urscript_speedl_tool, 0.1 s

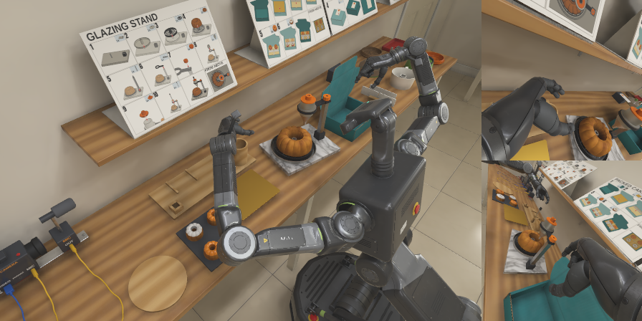R 526 697 1199, -34 94 -2, -94 -34 -8, 46, tips 14 5 124, 15 88 125, 7 44 74, -10 40 66, -21 39 60. L 11 729 940, 66 47 59, 67 0 -75, 66, tips 15 -6 125, 24 -87 125, 7 -87 125, -10 -40 66, -22 -39 59. Base. Camera 987, 0 69 72, 100 0 0

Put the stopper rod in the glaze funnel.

speedl(in_tool([0.000, 0.000, 0.000, 0.00, 0.00, 0.00]), a=5) # right
rq_move(132) # right
set_thumb([0.000, 0.000, 0.000]) # right
set_index([0.000, 0.000, 0.000]) # right
set_middle([0.000, 0.000, 0.000]) # right
set_ring([0.000, 0.000, 0.000]) # right
set_little([0.000, 0.000, 0.000]) # right
speedl(in_tool([-0.163, -0.062, -0.115, 0.43, 0.77, -0.17]), a=5) # left
rq_move(79) # left
set_thumb([0.000, 0.000, 0.000]) # left
set_index([0.000, 0.000, 0.000]) # left
set_middle([0.000, 0.000, 0.000]) # left
set_ring([0.000, 0.000, 0.000]) # left
set_little([0.000, 0.000, 0.000]) # left
set_base([0.000, 0.000, 0.00])
